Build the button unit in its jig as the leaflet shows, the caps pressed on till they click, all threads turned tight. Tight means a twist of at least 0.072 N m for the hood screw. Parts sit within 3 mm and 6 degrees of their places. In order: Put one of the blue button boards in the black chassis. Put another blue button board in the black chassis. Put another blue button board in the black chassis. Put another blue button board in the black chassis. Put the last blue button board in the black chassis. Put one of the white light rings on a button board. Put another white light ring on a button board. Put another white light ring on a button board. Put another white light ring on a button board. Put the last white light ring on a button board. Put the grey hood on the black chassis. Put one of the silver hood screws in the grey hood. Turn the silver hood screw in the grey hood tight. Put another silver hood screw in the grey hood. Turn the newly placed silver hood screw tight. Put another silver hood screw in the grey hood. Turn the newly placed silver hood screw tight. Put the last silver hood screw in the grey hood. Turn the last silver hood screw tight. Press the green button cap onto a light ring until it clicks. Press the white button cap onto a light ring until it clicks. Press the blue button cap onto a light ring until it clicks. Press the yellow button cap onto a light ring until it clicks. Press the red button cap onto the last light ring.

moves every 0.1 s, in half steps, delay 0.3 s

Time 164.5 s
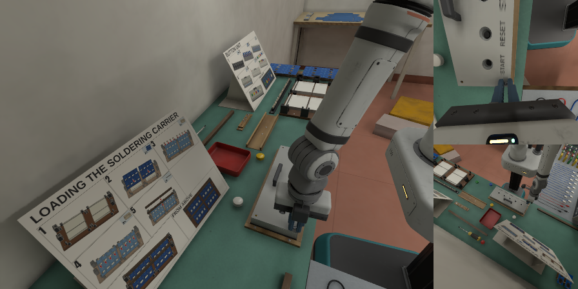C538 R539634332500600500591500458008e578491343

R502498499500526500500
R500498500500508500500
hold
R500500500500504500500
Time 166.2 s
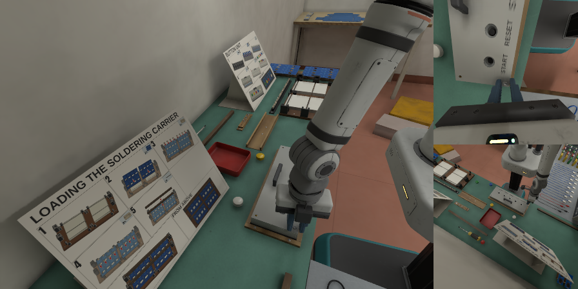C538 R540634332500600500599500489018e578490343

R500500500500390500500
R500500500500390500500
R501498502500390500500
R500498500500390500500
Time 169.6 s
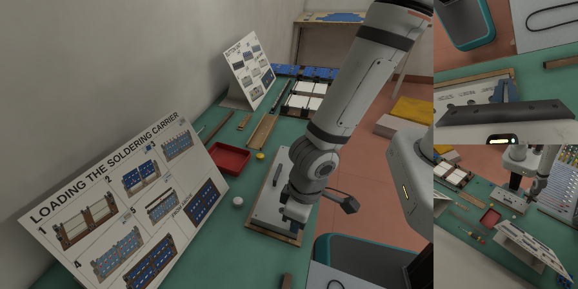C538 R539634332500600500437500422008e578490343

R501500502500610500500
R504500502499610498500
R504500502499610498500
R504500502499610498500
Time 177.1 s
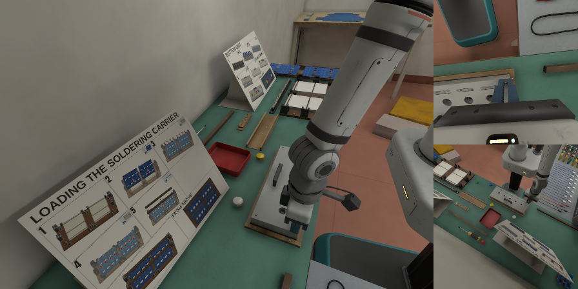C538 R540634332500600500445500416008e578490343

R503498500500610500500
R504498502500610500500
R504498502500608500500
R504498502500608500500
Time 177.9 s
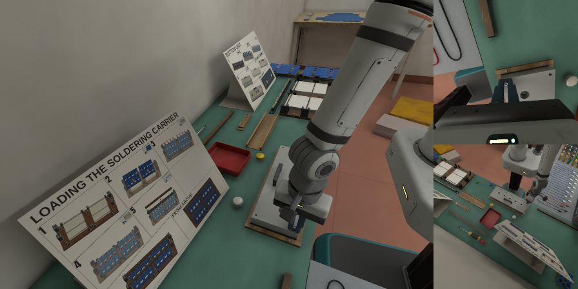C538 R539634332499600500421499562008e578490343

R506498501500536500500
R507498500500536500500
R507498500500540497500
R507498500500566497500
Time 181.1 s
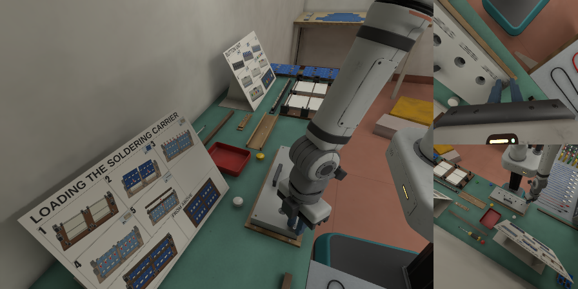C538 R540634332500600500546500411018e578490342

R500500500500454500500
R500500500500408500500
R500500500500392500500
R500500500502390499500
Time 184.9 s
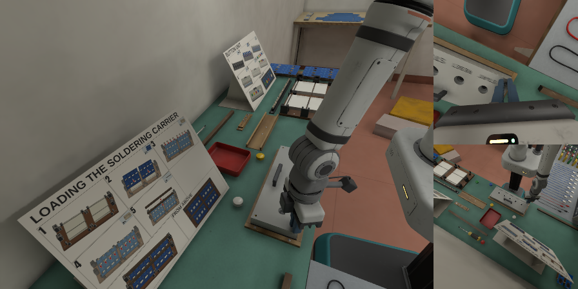C538 R540634332500600500507500400007e578490343

R501500502500610500500
R501500502500610500500
R501500502500610500500
R502500503500610500500
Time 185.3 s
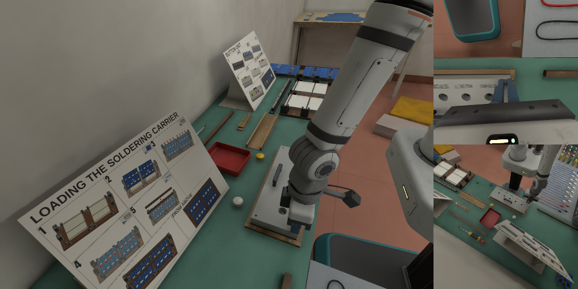C538 R540634332500600500454500411007e578490343

R502500503499610498500
R502500503500610497500
R504500502500610497500
R505500504502610499500
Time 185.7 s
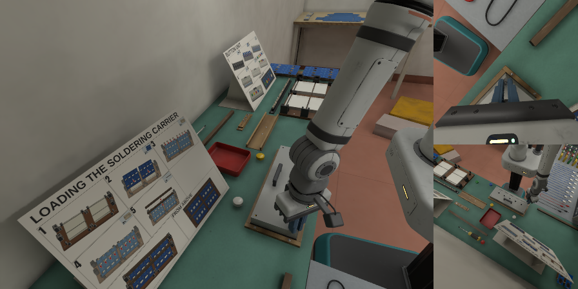C538 R539634332499600500403499474007e578490343

R505500504500610500500
R507500503499608498500
R507500503500608497500
R507500503500610497500
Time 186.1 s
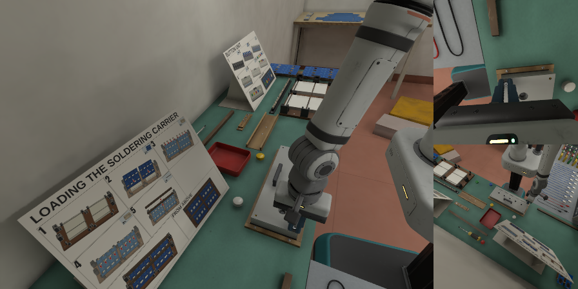C538 R539634332499600500416499554007e578490343

R507500500499610498500
R507500500499610498500
R507500500499606498500
R500500500500476500500
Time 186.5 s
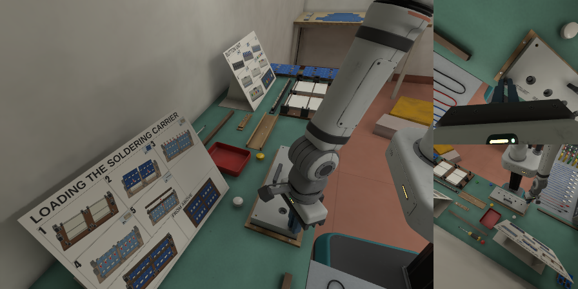C538 R539634332499600500483499599007e578490343

hold
hold
hold
hold
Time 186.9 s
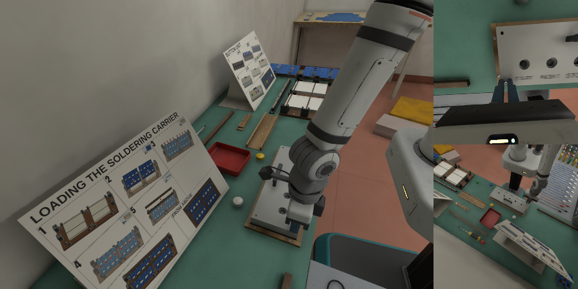C538 R539634332499600500528500596007e578490343

R500500500500534500500
R500500500500566500500
R500500500498578501500
R500500500498580501500
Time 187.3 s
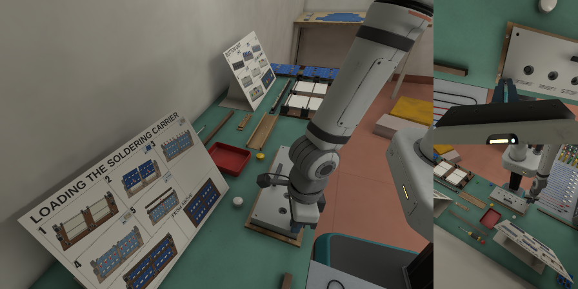C538 R539634332499600500514500599007e578490343

R500500500498580501500
R499500498500578500500
R499500498500580500500
R499500498498580501500
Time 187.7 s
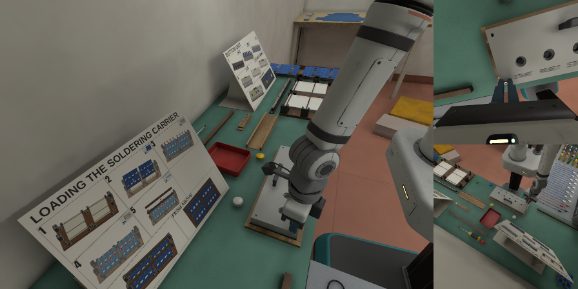C538 R539634332499600500563501577007e578490343

R499500498497580502500
R499500498498574501500
R497500500500546500500
hold
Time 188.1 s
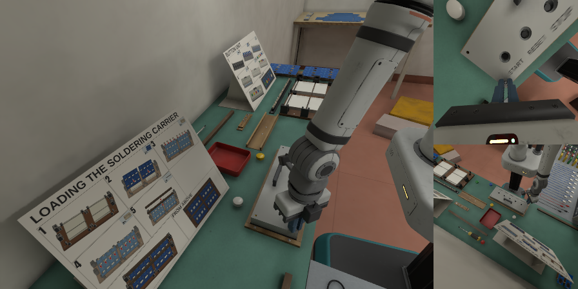C538 R539634332499600501596500528007e578491342

hold
R500500500
R500500500498500501511
hold
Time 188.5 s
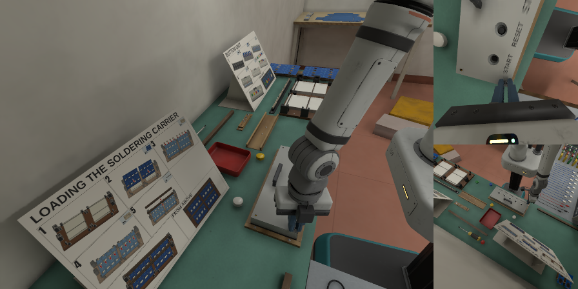C538 R539634332500600501600501493007e578491342

hold
hold
R500498500
R500482500
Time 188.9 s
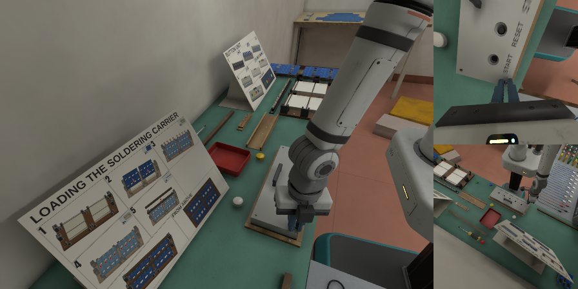C538 R539634332499600500600501493012e578490343

R497468507501498502500
R486470529501488502500
R472480554502476499500
R462490571500468497500
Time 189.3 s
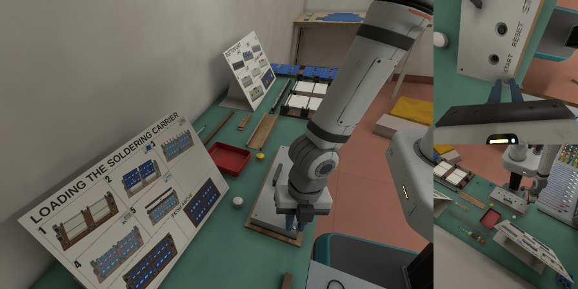C538 R539632332499600500600501493018e579490343

R459496578500464500500
R462500585500464500500
R461500591501464502500
R467500596501464502500
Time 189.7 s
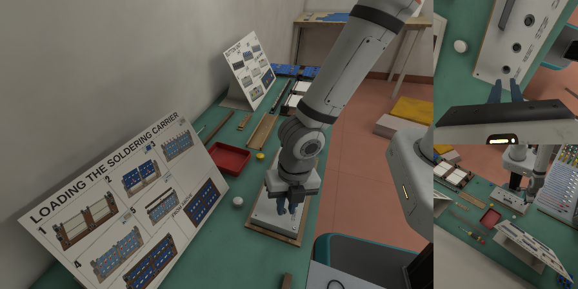C538 R533627342499600500600501509018e580488350

R476498598502464499500
R482498589502464499500
R488500580503464500500
R492500579501462502500
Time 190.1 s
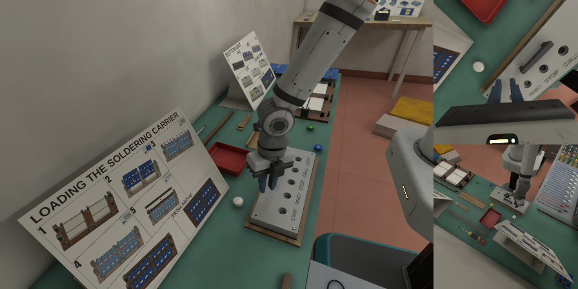C538 R526627362499600500593501536018e576490361

R491500582500462500500
R495500587502464499500
R496498588502464499500
R497498590501464502500
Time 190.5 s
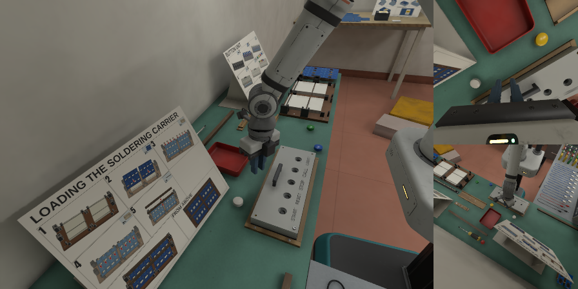C538 R522627381499600500580501560018e575492372

R500500593501464502500
R501500592502464499500
R498498592502462499500
R498500592502462499500
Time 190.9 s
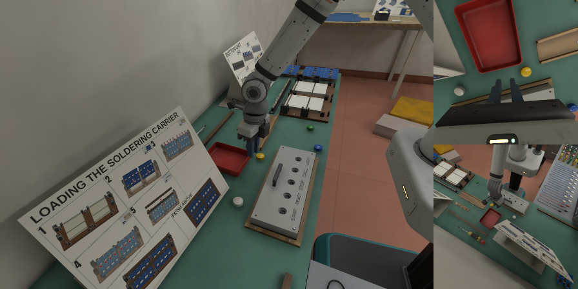C538 R521627400499600499560501580018e575494383

R500500593503464500500
R498500592503464500500
R500498590500464500500
R498498592500464500500
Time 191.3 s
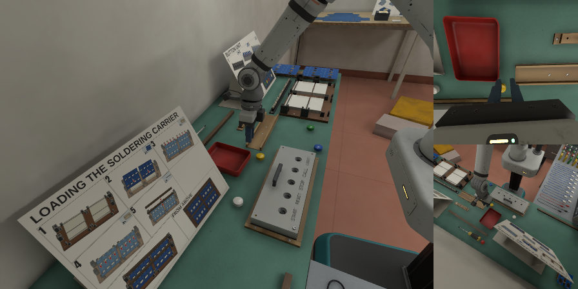C538 R521627420500600499535501594018e576498394

R500500593503464500500
R500500593503464500500
R498500592502464499500
R498500584500466500500
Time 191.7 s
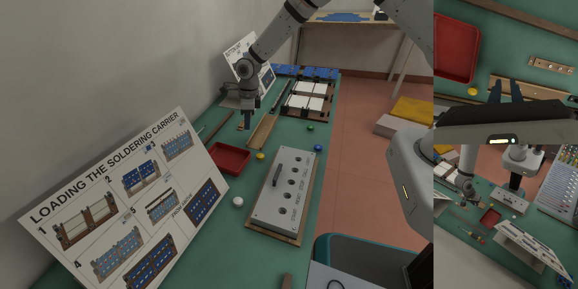C538 R521627440499600499509501600018e577503404

R499502572500470500500
R500512552503480500500
R499524533503488500500
R499526516
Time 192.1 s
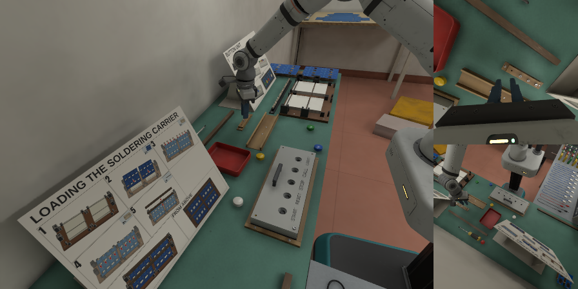C538 R520627460500600499481501598018e577511414

R501522504500498500500
hold
R499502498
hold
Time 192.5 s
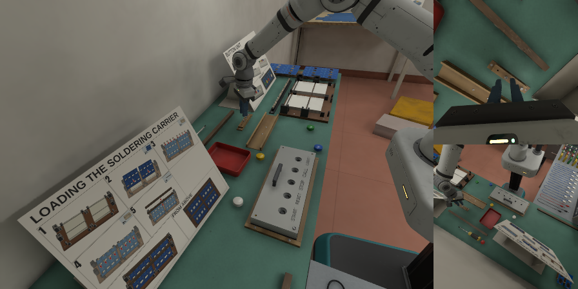C538 R520631468500600500471500596018e576517419

hold
hold
hold
hold
